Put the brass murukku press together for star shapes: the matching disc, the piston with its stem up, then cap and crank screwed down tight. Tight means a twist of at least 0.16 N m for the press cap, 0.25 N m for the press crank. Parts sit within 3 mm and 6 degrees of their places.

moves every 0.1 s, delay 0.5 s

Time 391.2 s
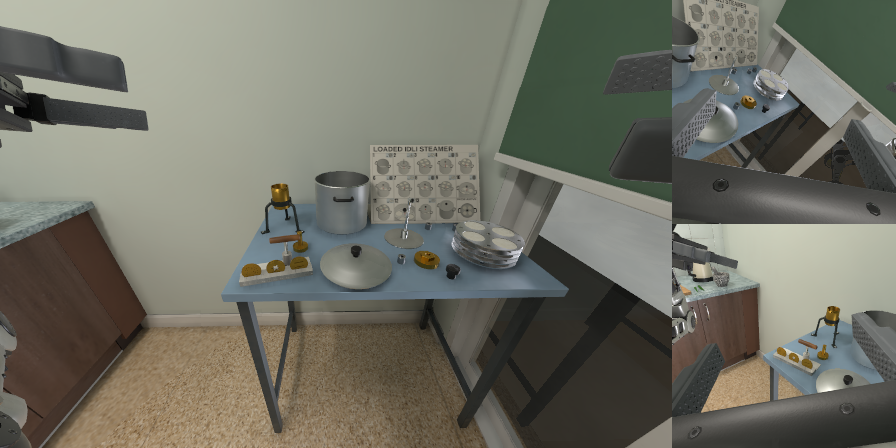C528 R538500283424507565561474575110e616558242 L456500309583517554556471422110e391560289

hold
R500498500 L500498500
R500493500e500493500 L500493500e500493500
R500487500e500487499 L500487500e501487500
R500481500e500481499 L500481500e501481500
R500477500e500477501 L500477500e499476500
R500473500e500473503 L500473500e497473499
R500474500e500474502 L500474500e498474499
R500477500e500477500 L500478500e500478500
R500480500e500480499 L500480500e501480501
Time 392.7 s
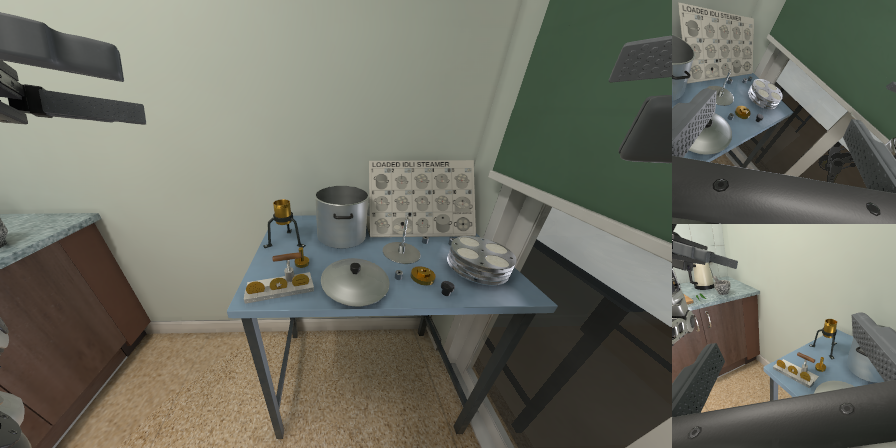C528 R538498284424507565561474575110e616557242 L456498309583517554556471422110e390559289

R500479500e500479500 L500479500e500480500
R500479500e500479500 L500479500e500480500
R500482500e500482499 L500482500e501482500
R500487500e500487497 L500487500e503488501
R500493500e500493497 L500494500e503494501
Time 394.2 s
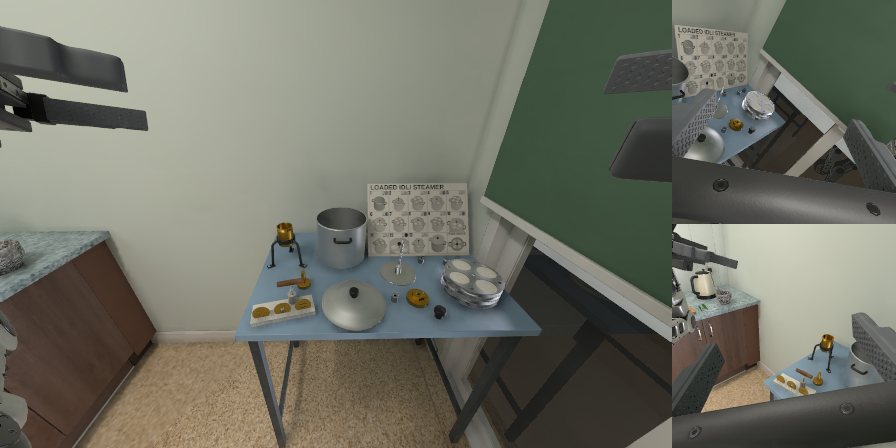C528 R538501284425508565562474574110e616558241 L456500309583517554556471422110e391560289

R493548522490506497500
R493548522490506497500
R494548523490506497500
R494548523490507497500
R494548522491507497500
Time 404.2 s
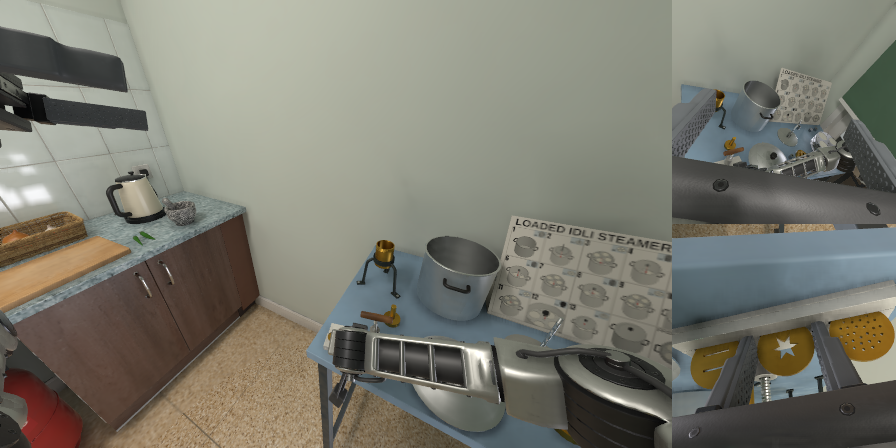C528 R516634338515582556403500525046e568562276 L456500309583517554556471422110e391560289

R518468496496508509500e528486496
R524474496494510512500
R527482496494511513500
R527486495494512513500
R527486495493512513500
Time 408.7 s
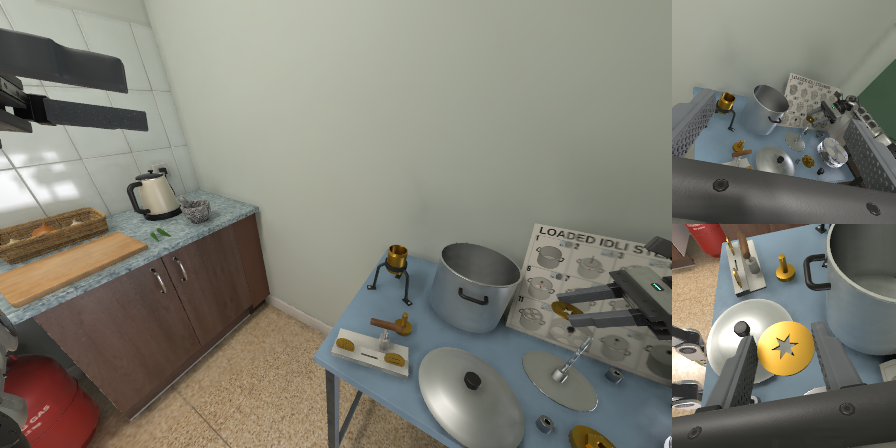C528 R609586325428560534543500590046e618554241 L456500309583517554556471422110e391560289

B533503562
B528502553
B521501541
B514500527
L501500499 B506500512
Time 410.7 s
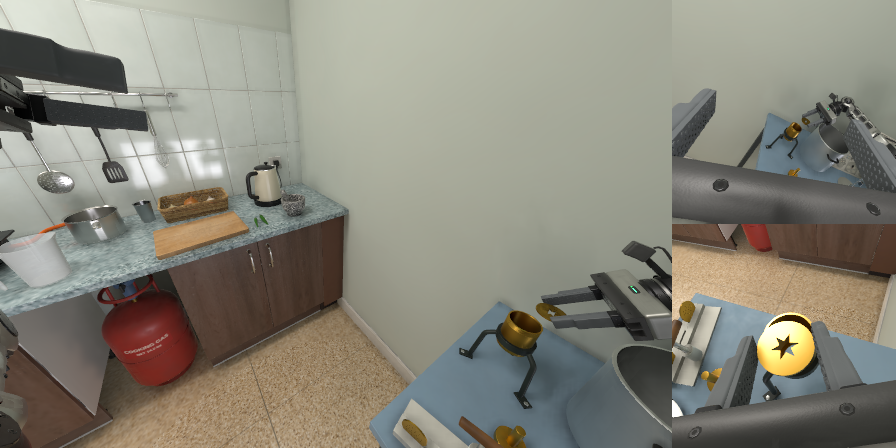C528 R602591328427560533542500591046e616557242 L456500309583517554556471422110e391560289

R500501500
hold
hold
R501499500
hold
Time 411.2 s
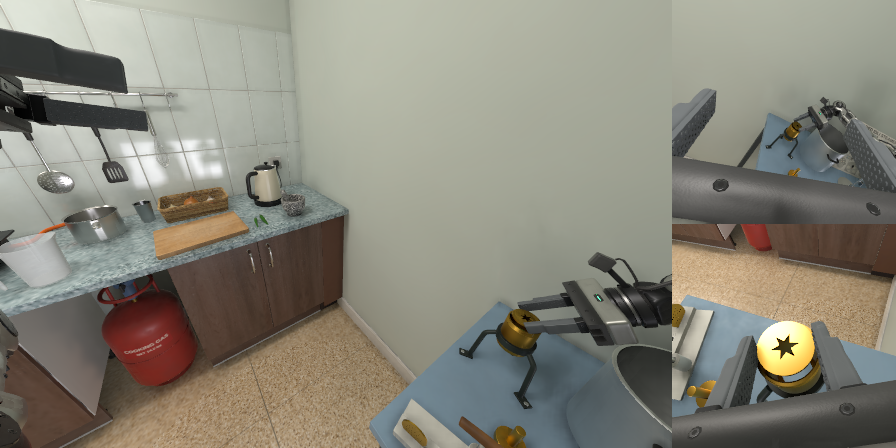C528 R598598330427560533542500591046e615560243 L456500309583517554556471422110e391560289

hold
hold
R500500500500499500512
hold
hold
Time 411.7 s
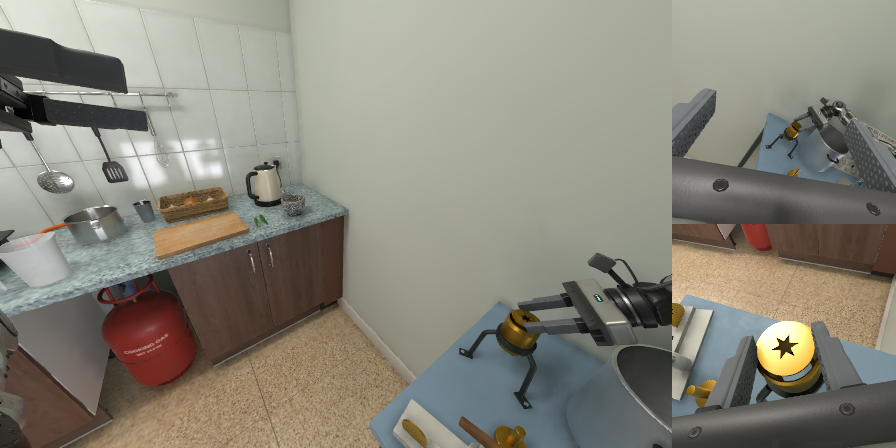C528 R598598330427560533542500591046e615560243 L456500309583517554556471422110e391560289

hold
R500496498499501499500
R498488496499501497500
R494486489497500494500
R488493478494500489500
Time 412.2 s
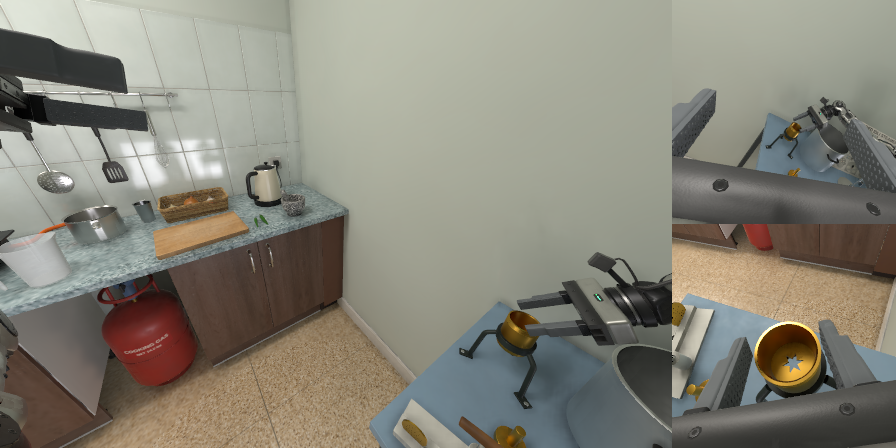C528 R598597330427560533541500591058e614560244 L456500309583517554556471422110e391560289

R485501472493500485478
R485505470493500483500
R485509472492500483500
R486514474492500484500
R488519476492500484500
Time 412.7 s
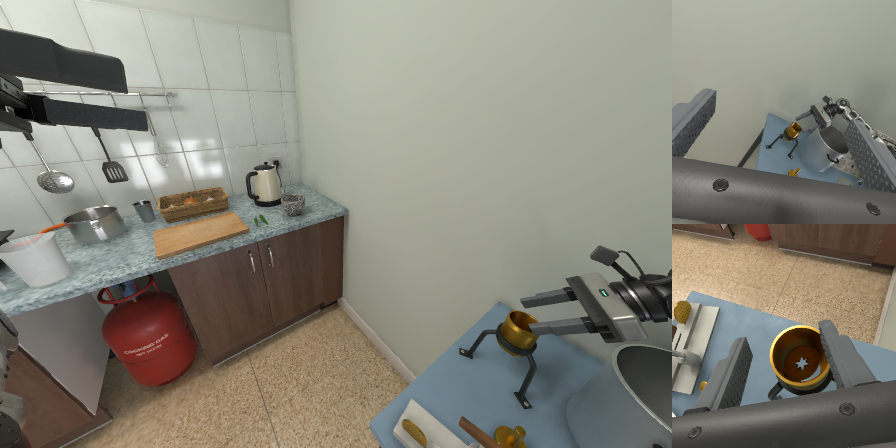C528 R595593325434569530542500591058e619557237 L456500309583517554556471422110e391560289

R490521477492500484500
R491524478492500484500
R491526479492500483500
R491527479492500483500
R491527479492500484500
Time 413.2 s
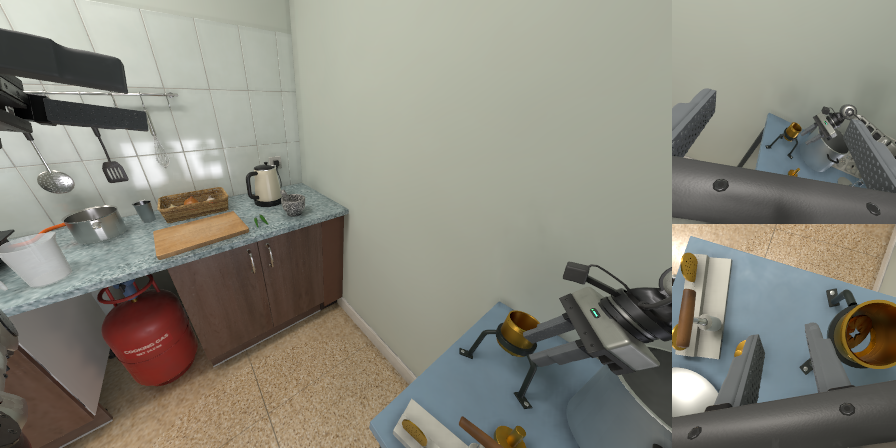C528 R588600310459589519542500591036e623553228 L456500309583517554556471422110e391560289

R492524481493501486500
R494518486495501488500
R496511491497500493500
R498505496498500497500
hold
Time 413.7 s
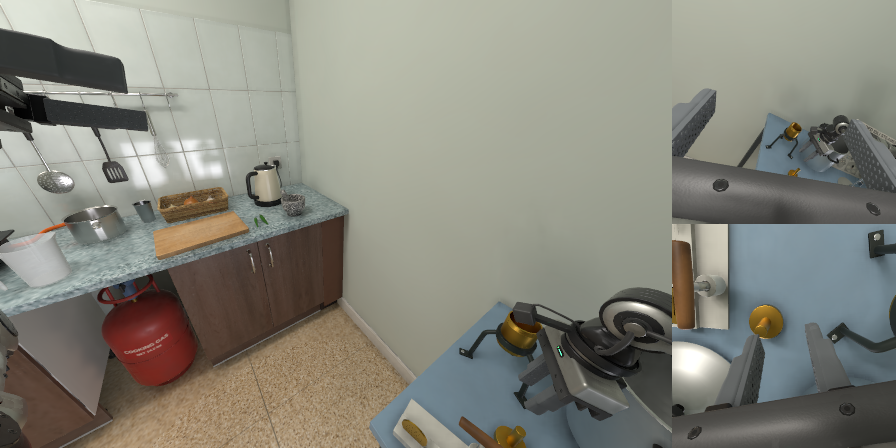C528 R583613298488599506543500590036e622554231 L456500309583517554556471422110e391560289

hold
hold
R500512499
R501523497
R501525498
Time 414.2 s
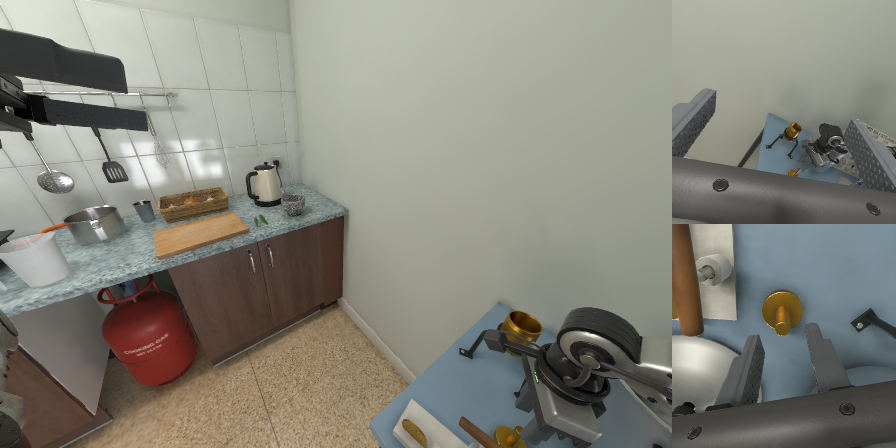C528 R581619294500600500543500590036e621555234 L456500309583517554556471422110e391560289

R500519499
R500510500500499500500
R500503500
hold
R500500500500500500474
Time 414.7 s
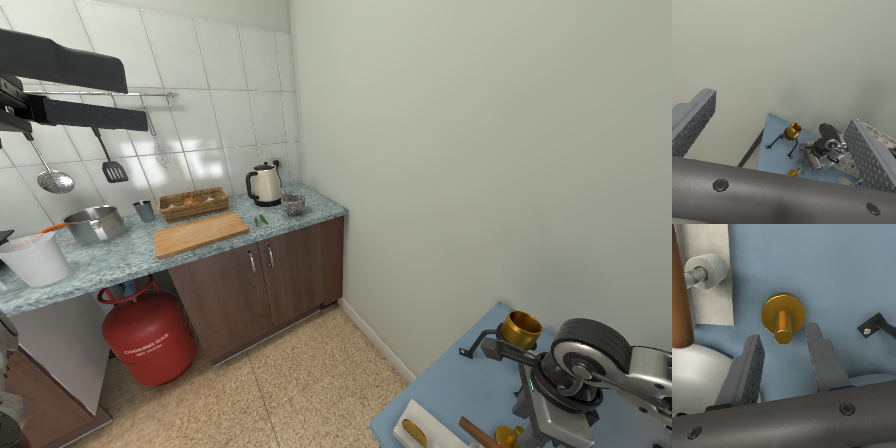C528 R582625293500600500543500590036e620557234 L456500309583517554556471422110e391560289

hold
hold
hold
hold
R500500500500500500495
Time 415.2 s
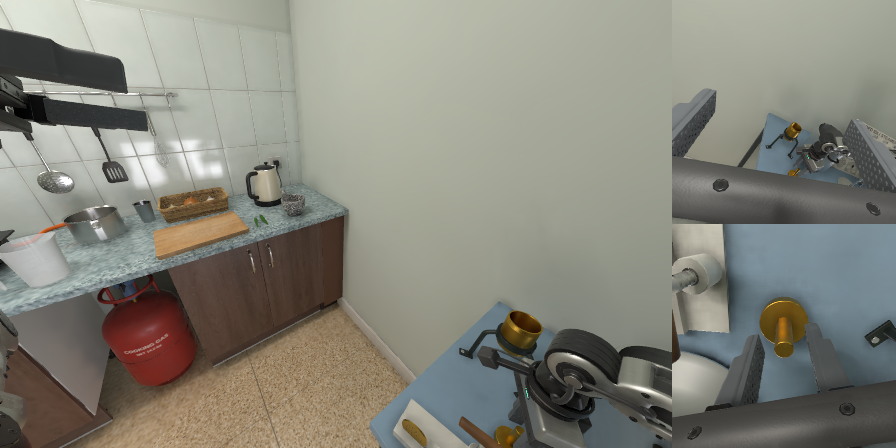C528 R582629293500600500543500590036e619559234 L456500309583517554556471422110e391560289

hold
hold
R500488501
R501475503500499500500e504486501
R505461511500494500500
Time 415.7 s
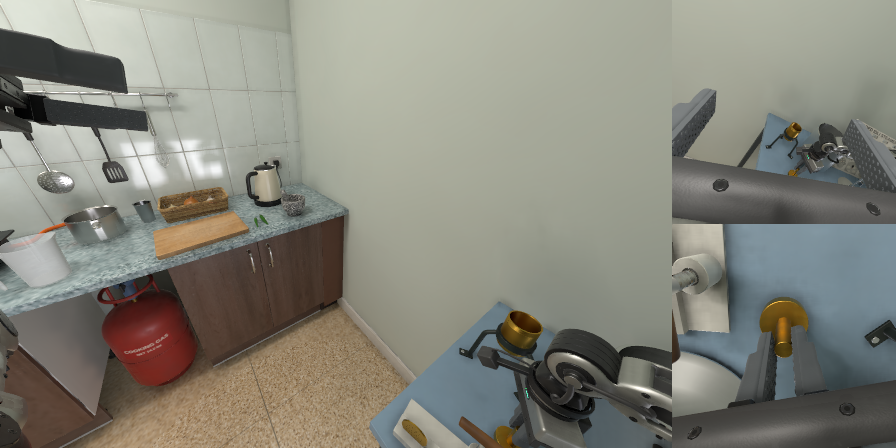C528 R582629293500600500543500590014e619559234 L456500309583517554556471422110e391560289

R509453518500489500500
R511448522500487500500
R512449523500487500500
R512451524500487500500
R513453527501487500500
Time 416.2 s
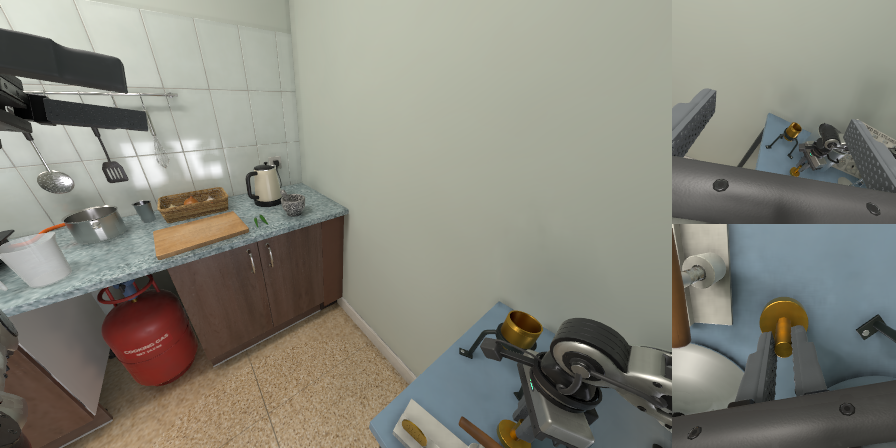C528 R582620295500600500539500592014e620555235 L456500309583517554556471422110e391560289

R516459533501486500500
R519468538500485500500
R521482542500486500500
R521494542501488500500
R515504529501492499500
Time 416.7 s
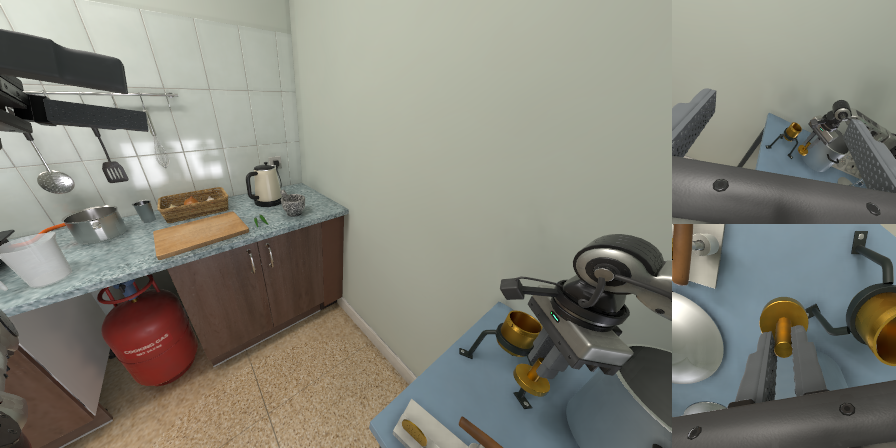C528 R589593308500600500516500599014e619544243 L456500309583517554556471422110e391560289

R508508514501496499500
R503506504
hold
hold
R500502500
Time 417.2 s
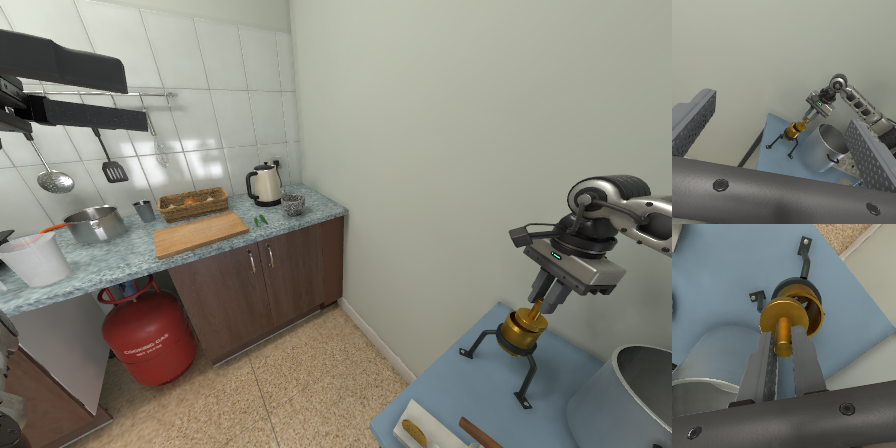C528 R598585327499600500494500600014e611539255 L456500309583517554556471422110e391560289

R500505500
R500510499
R500514499
R500520499
R500522500
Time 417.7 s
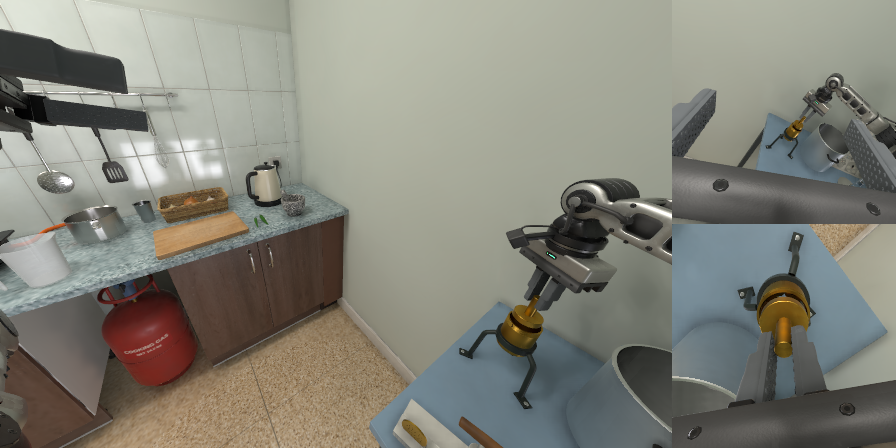C528 R599587329500600500492500600014e608539257 L456500309583517554556471422110e391560289

R500517500
R499509500
hold
R500500500
hold
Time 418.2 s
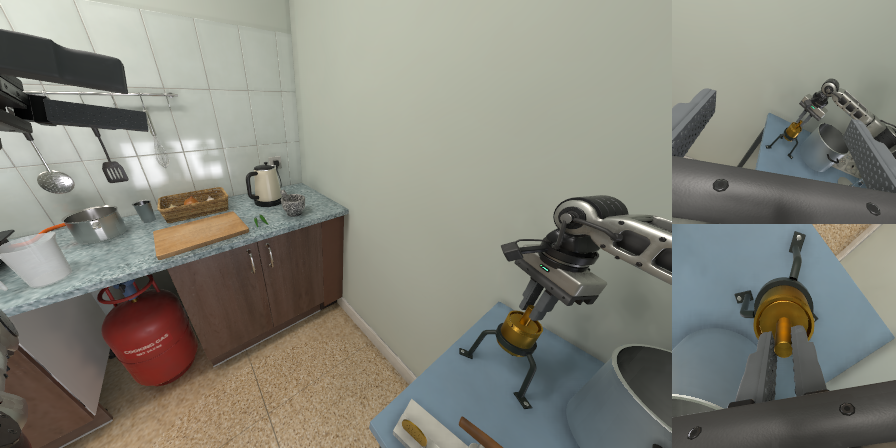C528 R600595329500600500492500600014e609542257 L456500309583517554556471422110e391560289

hold
R499499500500501500500
R499500500500509500500
R500502500500517500500
R500503500500520500500
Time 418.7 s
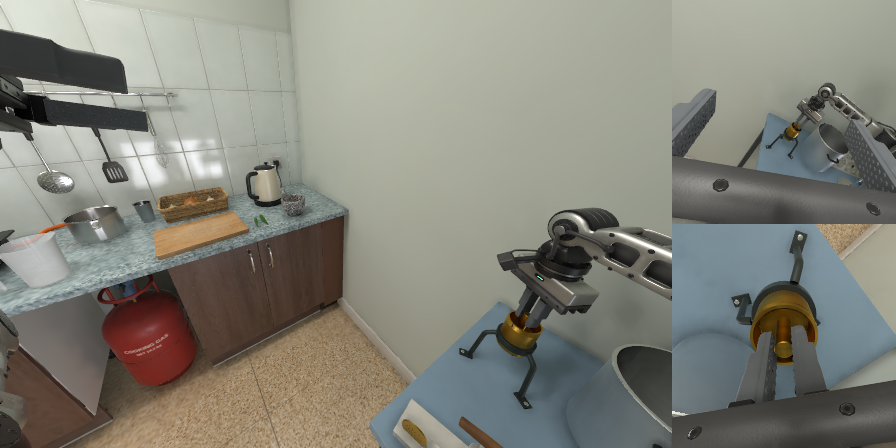C528 R600599329500600500492500600014e608545257 L456500309583517554556471422110e391560289

R500503500500521500500
R500503500500521500500
R500501500500521500500
R500500500500521500500
R500501500500521500500
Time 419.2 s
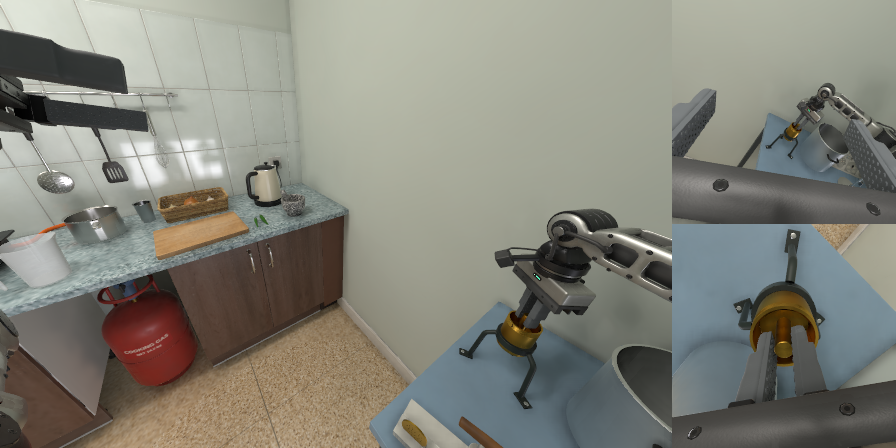C528 R600599329500600500512500599014e608545257 L456500309583517554556471422110e391560289

R500502500500521500500
R500503500500520500500
R500504500500520500500
R500504501500521499500
R500504501500521499500
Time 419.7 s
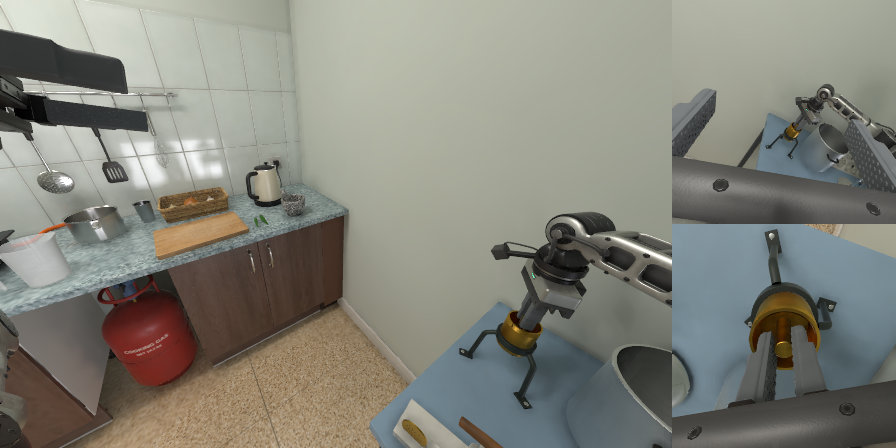C528 R599601329500600500546500589014e608546257 L456500309583517554556471422110e391560289

R500503501500521500500
R500503500500521500500
R500503500500521499500
R499503500500521499500
R499503500501521500500
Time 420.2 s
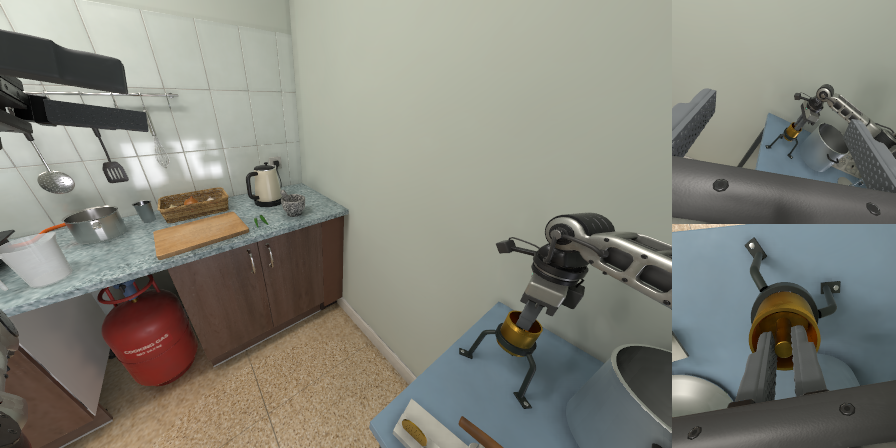C528 R600601329500600500577500564014e608546258 L456500309583517554556471422110e391560289

R498502500501520500500
R498503500500519500500
R498503501500512501500
R498502501500504501500
hold
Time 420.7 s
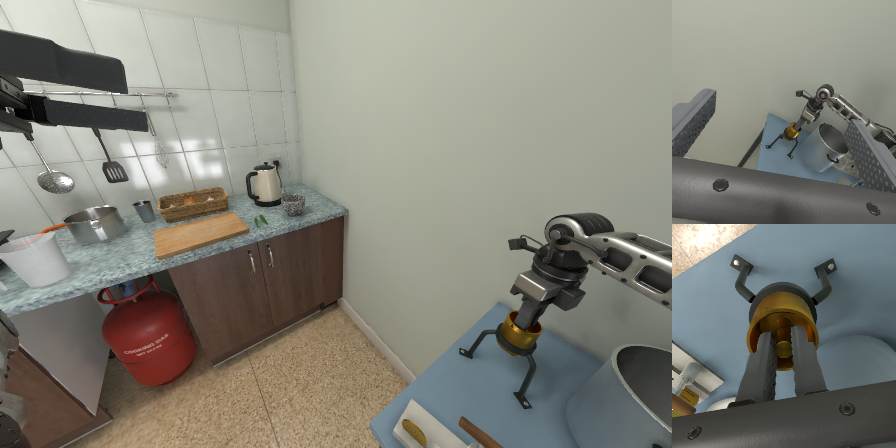C528 R600601329500600500595500530014e608547258 L456500309583517554556471422110e391560289

R498502500
R498503500500498500500
R498503500500491500500
R499504500500483501500
R499505499499478501500
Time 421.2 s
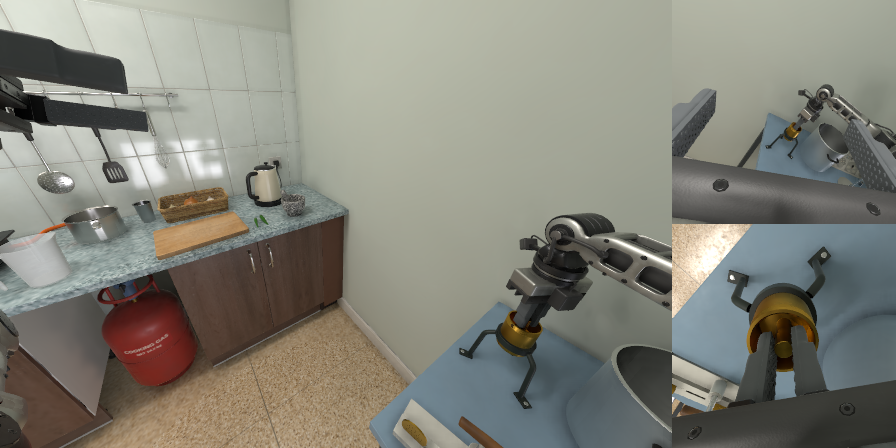C528 R600601329500600500600500508014e608547257 L456500309583517554556471422110e391560289

R499505499499477500500
R498506499499477500500
R498506499499478500500
R499505499499478500500
R499505499499477500500
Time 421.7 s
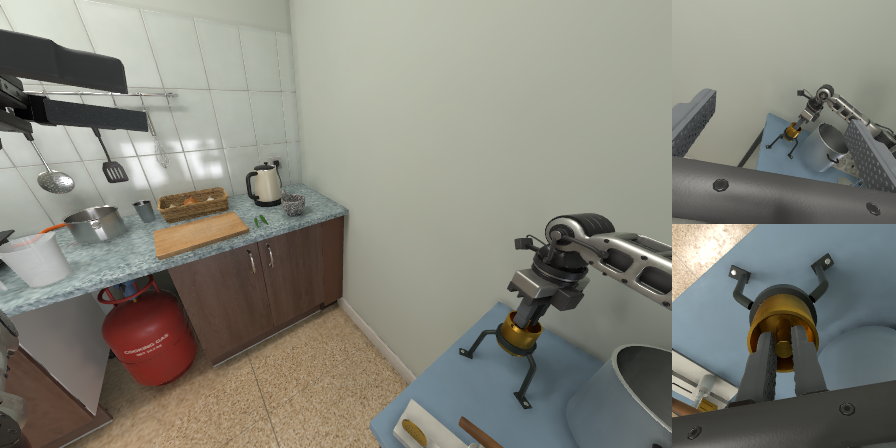C528 R600601329500600501597500523014e608547257 L456500309583517554556471422110e391560289

R499505499500477500500
R499505499500477500500
R499505499500477500500
R499504500499477500500
R499505500499477500500
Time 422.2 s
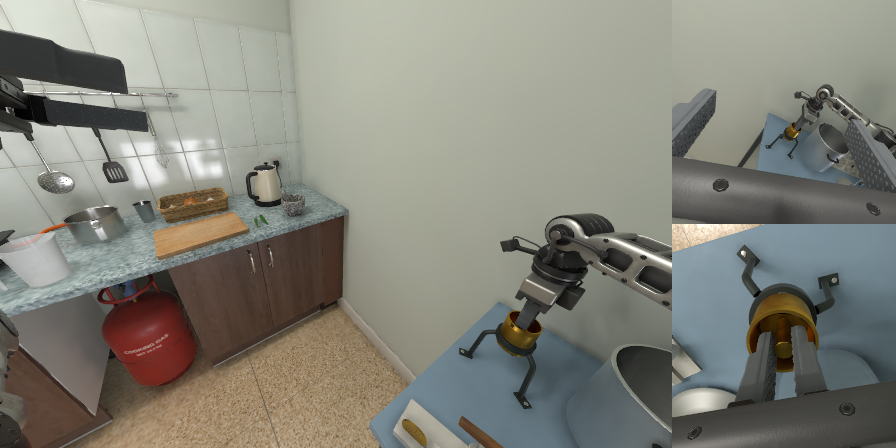C528 R600602329500600500582500558015e608547258 L456500309583517554556471422110e391560289

R498505500500477500500
R498505499500477500500
R498505499500477500500
R499505499500477500500
R499505499499477500500
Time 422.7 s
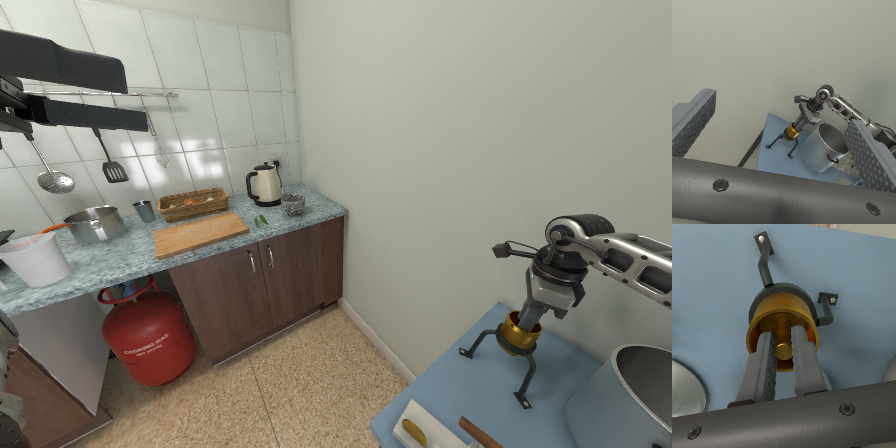C528 R600602329500600500550500587014e608546258 L456500309583517554556471422110e391560289

R499505500499477500500
R498505500499479500500
R498505499500486500500
hold
hold
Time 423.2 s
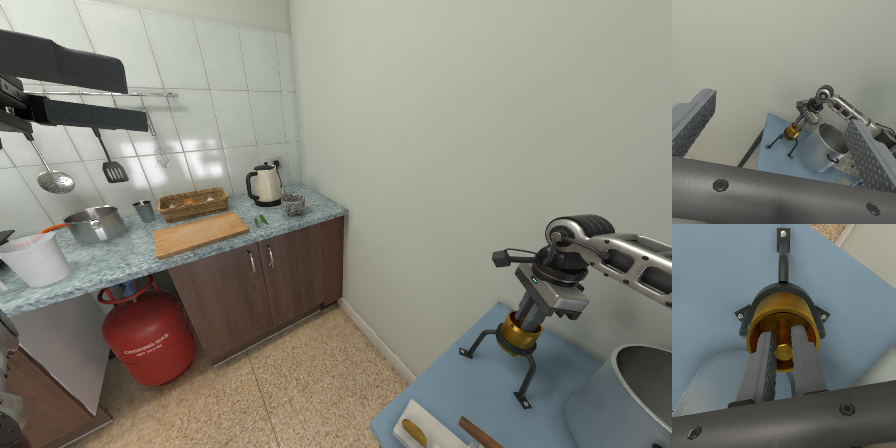C528 R600602329500600501512499599014e608546257 L456500309583517554556471422110e391560289

hold
R498503499499499500490
R497502499499502500500
R497502499499520501500
R496503499500540501500
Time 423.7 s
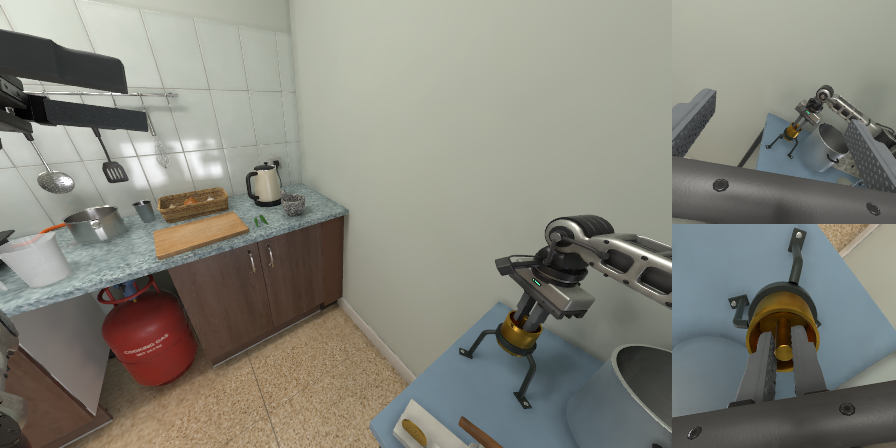C528 R600602329500600501493499600014e608546257 L456500309583517554556471422110e391560289

R496504500500550501500
R497504500500552501500
R497505500500552501500
R496506500500552501500
R496506500500553501500
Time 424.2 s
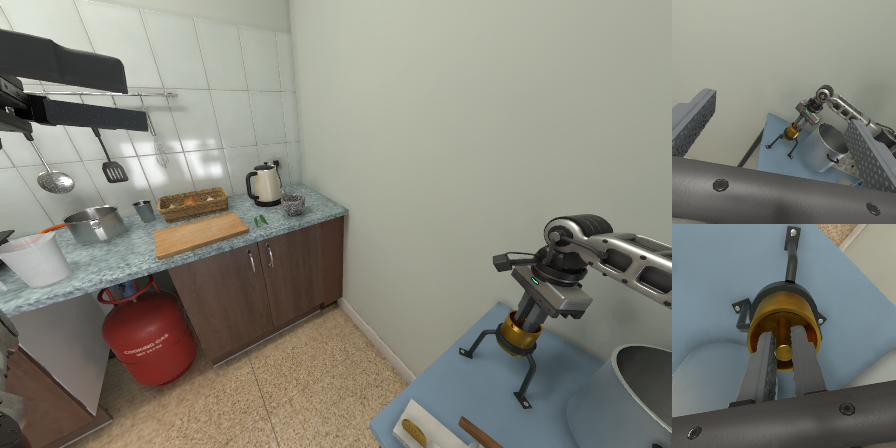C528 R600602329501600500523500597014e608546257 L456500309583517554556471422110e391560289

R496506500500546501500
R496507500500509501500
R497507500500470501500
R497507500500450501500
R497507499499446501500
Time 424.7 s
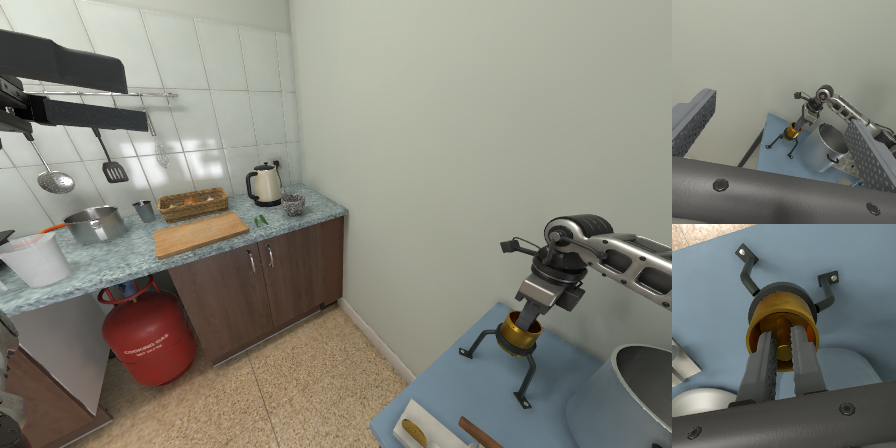C528 R600602329501600500589499545014e608547258 L456500309583517554556471422110e391560289

R497508499499446500500
R497508499499445500500
R497508499499445501500
R497508499499453501500
R497508499499489501500
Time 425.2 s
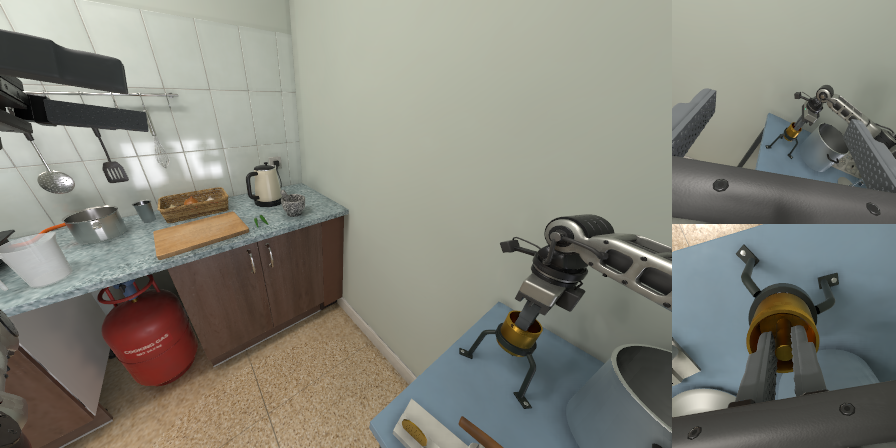C528 R600602329500600501572499570014e608547257 L456500309583517554556471422110e391560289

R497508499499527500500
R497508500500547500500
R496508499500552501500
R497508499500552501500
R496509500500552501500
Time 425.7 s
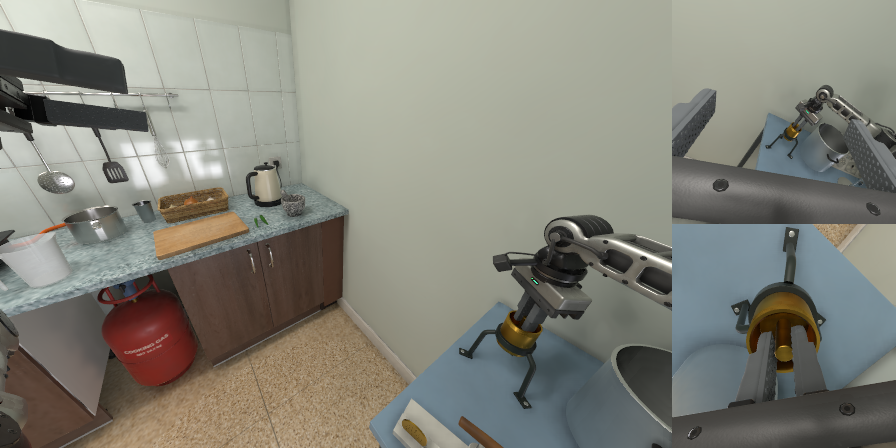C528 R600602329500600500508500600014e608546258 L456500309583516554556471422110e391560289

R496509500500553501500
R496509500500549501500
R496510500500531501500
hold
hold
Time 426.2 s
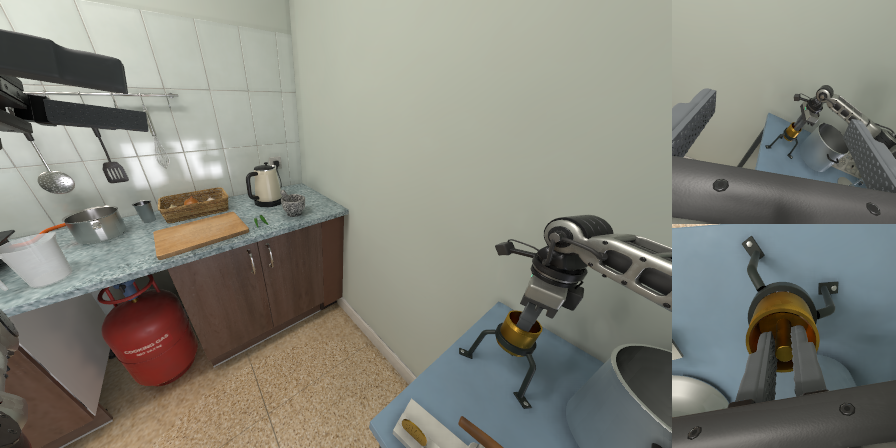C528 R600602329501600500585499553014e608547258 L456500309583516554556471422110e391560289

R497510499499500501500
hold
hold
R496508499
R495507499
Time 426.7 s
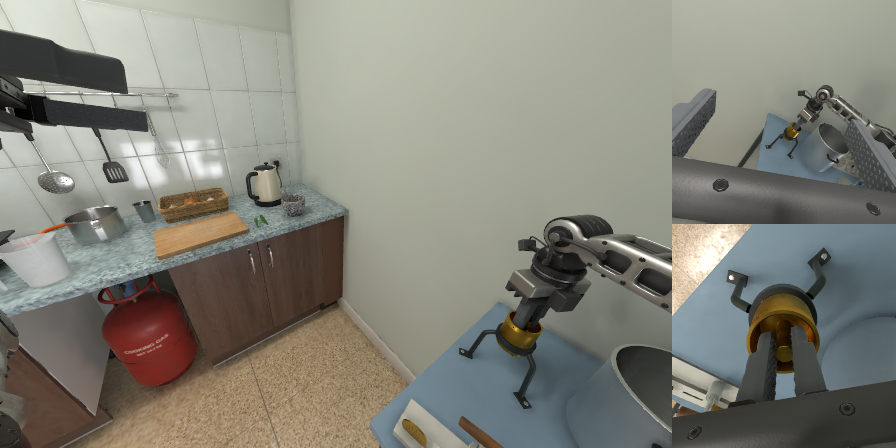C528 R600602329501600501600499509014e608548258 L456500309583516554556471422110e391560289

R494507499
R493507499
R492507499
R492508499
hold
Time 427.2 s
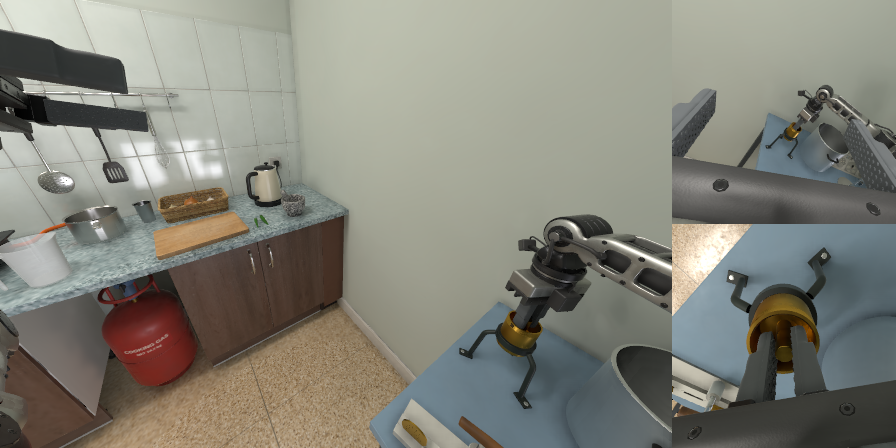C528 R600602329501600500600499509014e608547257 L456500309583517554556471422110e391560289

hold
R494509499
R496509499
R497508499
hold
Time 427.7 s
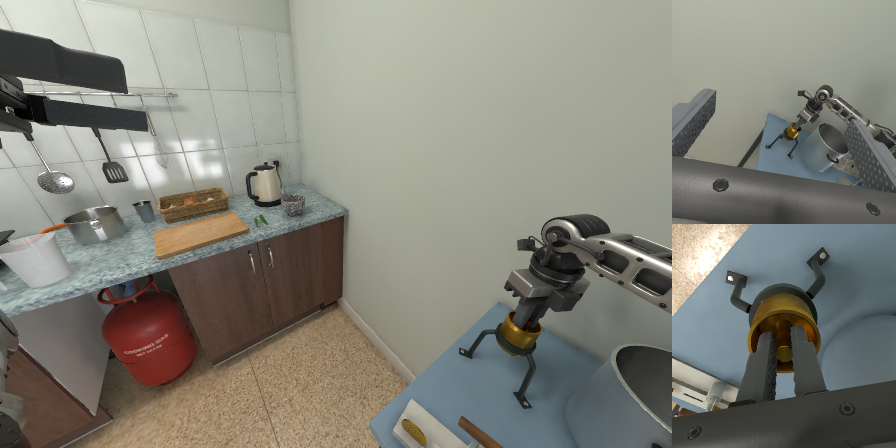C528 R600602329502600501600498508014e608547258 L456500309583517554556471422110e391560289

R496508499
R494508499
R493508499
R492508499
hold
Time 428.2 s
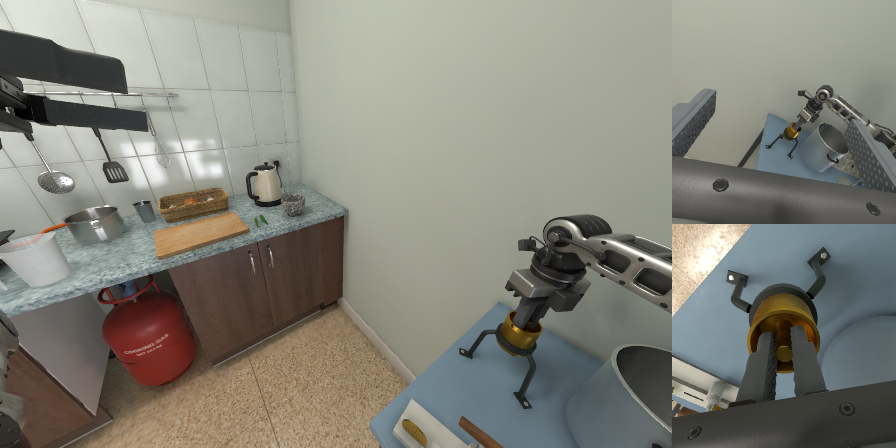C528 R600602329501600500600499508014e608547258 L456500309583517554556471422110e391560289

hold
R494509499
R495509499
R496509499
hold
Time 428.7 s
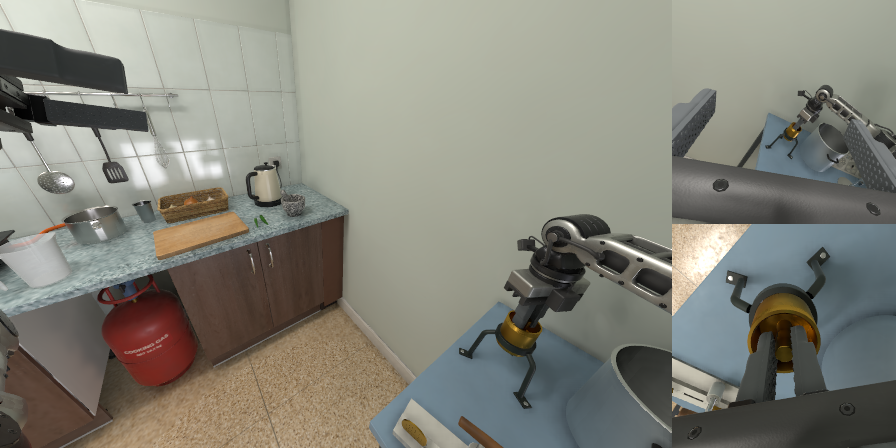C528 R600602329502600501600498508014e608547258 L456500309583517554556471422110e391560289

hold
R496504499500504502500
R497499499500509501500
R497493500499514501500
R498488500500517501500
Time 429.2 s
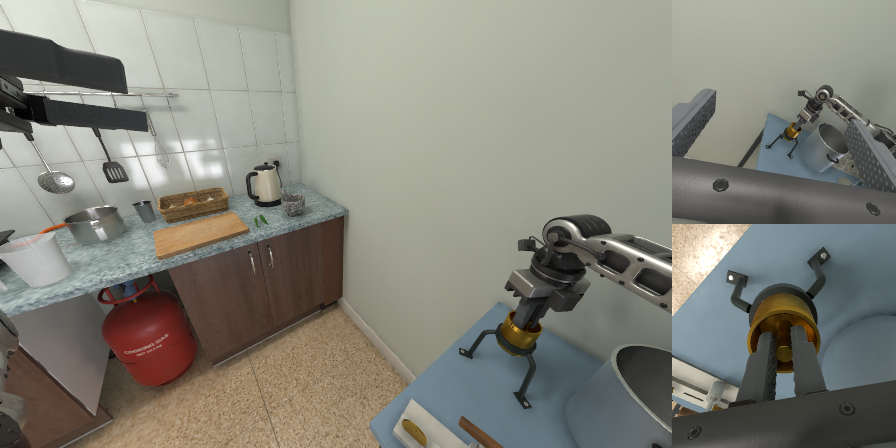C528 R600602329501600500600499508014e608547258 L456500309583517554556471422110e391560289

R499485500500519501500
R499485500500519501500
R499486500500519500500
R499487500500519500500
R499487500500520500500
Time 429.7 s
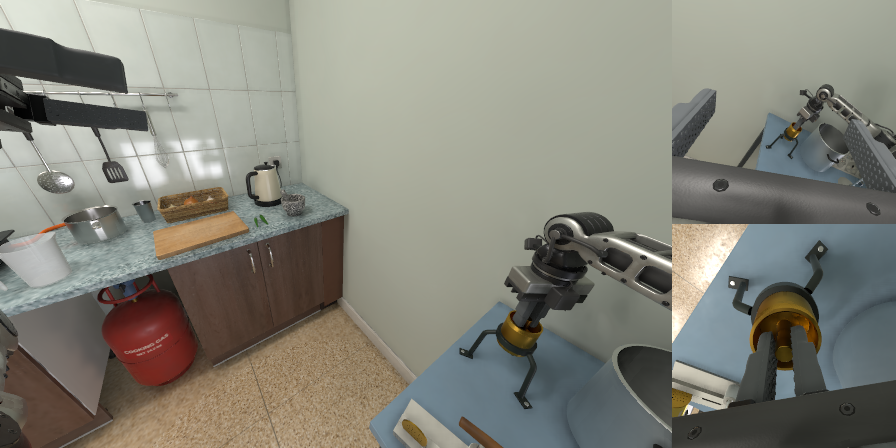C528 R599600329501600500600499492014e608547257 L456500309583517554556471422110e391560289

R499487499500520500500
R499487499500519500500
R498488500500519501500
R496490499501520500500
R494493499501520498500
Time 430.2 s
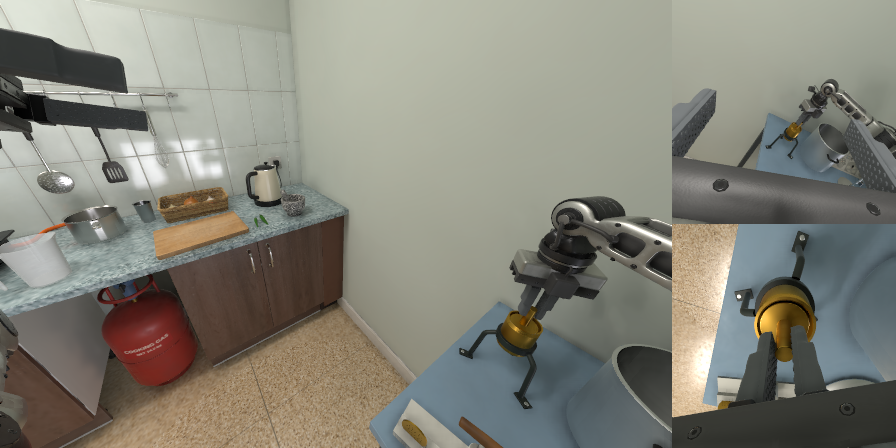C528 R599593329500600500589500454014e608544257 L456500309583517554556471422110e391560289

R491496498502519496500
R488498498502519495500
R487499497502519495500
R487499497503519495500
R487499497503519495500
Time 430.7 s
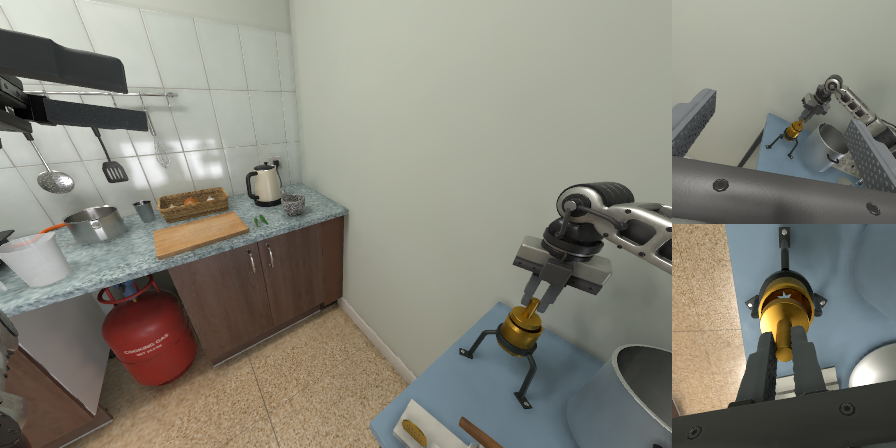C528 R598588329501600501569500427014e608542257 L456500309583517554556471422110e391560289

R488499497502518495500
R489499498502515496500
R492499499502511497500
R496499499501506499500
R499499499500502500500
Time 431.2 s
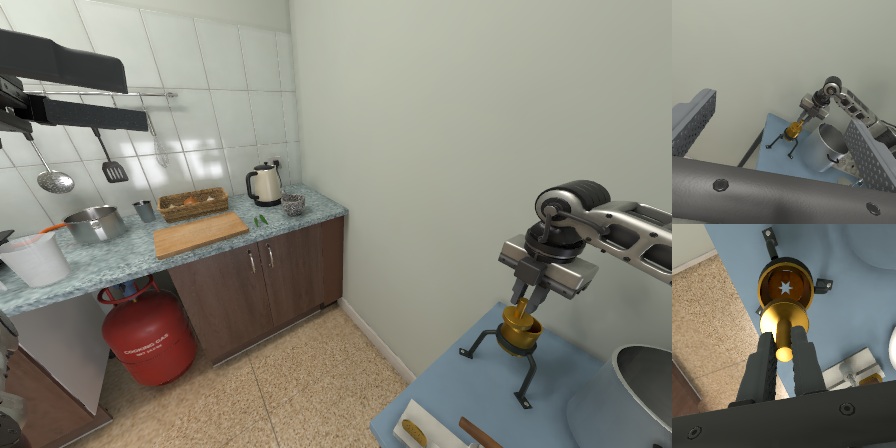C528 R591587327512599504536499407014e608542258 L456500309583517554556471422110e391560289

hold
R500499500
R497499500
R485500496500500502500
R471504493499500505500
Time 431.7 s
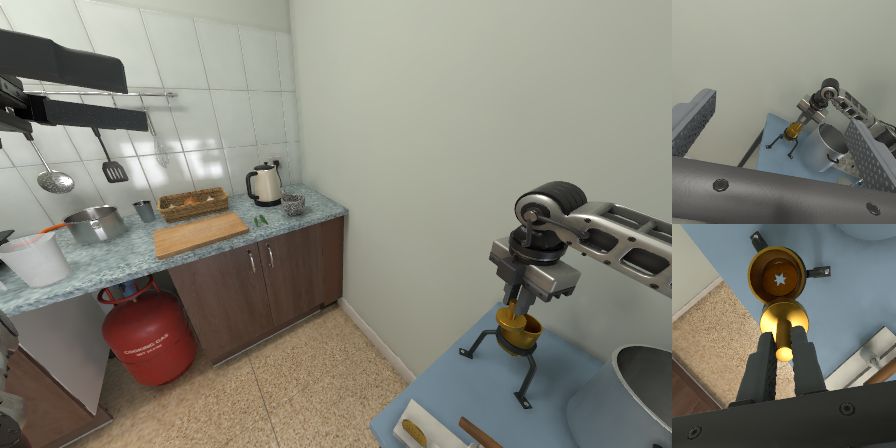C528 R588587327517599503519500402014e607543259 L456500309583517554556471422110e391560289

R461515491498500508500
R458527491498500510500
R466541492498500509500
R478549495499500506500
R489554498
